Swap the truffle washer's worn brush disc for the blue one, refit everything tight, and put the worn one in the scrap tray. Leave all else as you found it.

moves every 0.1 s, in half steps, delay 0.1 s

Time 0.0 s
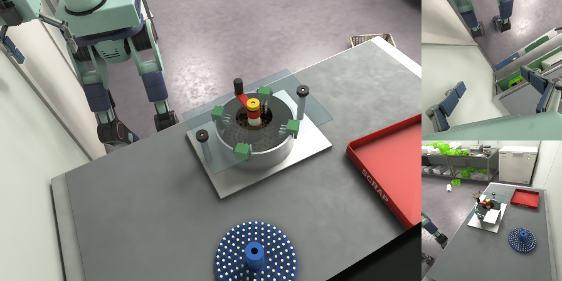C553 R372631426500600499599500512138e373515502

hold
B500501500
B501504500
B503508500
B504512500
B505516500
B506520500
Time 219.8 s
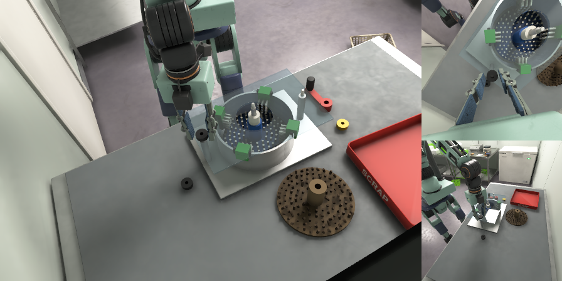C553 R475648365501600500600499507038e457533439

R500500500501380498500
R500500500501382498500
R501500498498382499500
R500500500498380499500
R499500502500380500500
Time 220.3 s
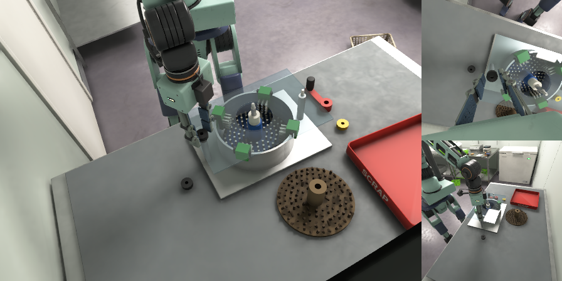C553 R475648365501600500537500593038e449534437

R500500500500380500500e461512491
R501500498500380500500
R500500500498380499500
R502500501499380497500
R502500501500388500481
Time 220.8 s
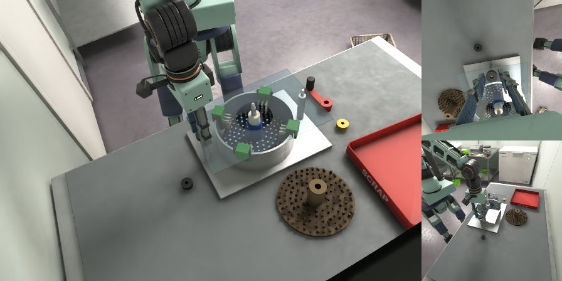C553 R475648365501600500432501574038e439537435

R498500499500430500500
R500500500500476500500
hold
hold
hold
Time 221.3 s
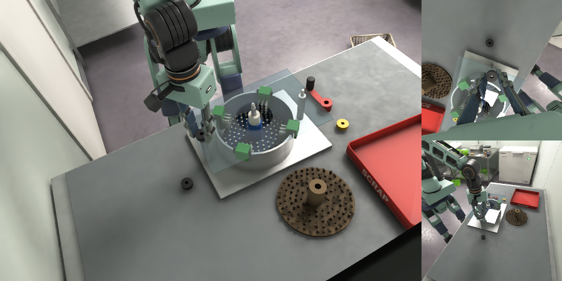C553 R475648365501600500413501549028e436539434

hold
hold
R499500502500550500500
R497500501500600500500
R497500501502618501500
R497500501502620501500
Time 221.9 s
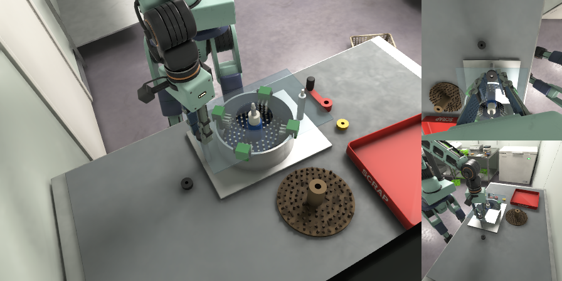C553 R475648365501600500455501589027e441536436

R497500501502620501500
R497500501502622501500
R497500503502620501500
R497500503504618501500
R499500504504622501500
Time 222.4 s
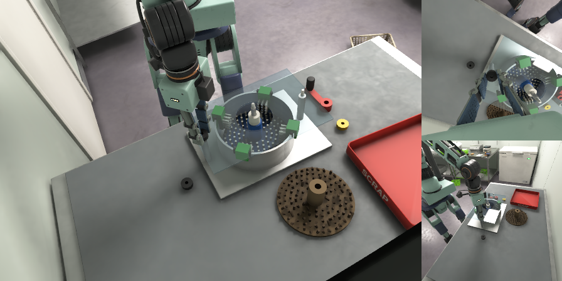C553 R475649365502600499560500580027e451533438

R499500504504620501500
R499500504504618501500
R499500502504620501500
R499500502502622501500e523500501
R499500502502620501500
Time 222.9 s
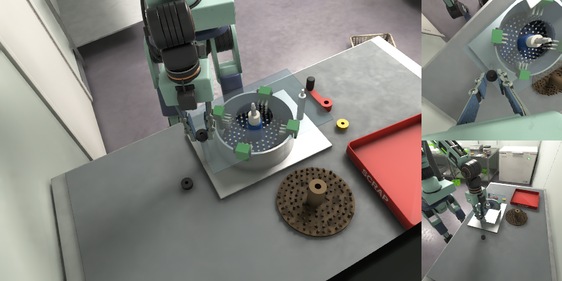C553 R475649365501600499598499480027e459532439

R499500502503620499500
R499500502502618501500
R499500502502622501500
R499500502502622501500
R497500501502620501500
